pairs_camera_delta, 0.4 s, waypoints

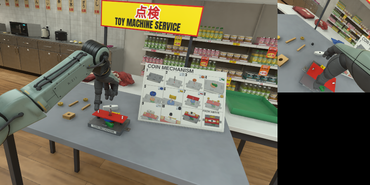R -157 39 731, -14 92 37, 27 -33 91, 99, tips 19 -4 150, 30 113 151, 8 114 150, -13 48 80. Base. Camera 419, 10 -93 -35

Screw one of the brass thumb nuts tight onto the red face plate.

position x=-101 y=-15 z=+48 rotation rx=+0.7 ry=-8.3 rz=-3.9 grip=-25 thumb thumb_x=+0 thumb_y=+12 thumb_z=-1 index index_x=+1 index_y=-12 index_z=-1 middle middle_x=+0 middle_y=-18 middle_z=+0 ring ring_x=+0 ring_y=+0 ring_z=+0 | base forward=+0 left=+0 turn_left=+0.0
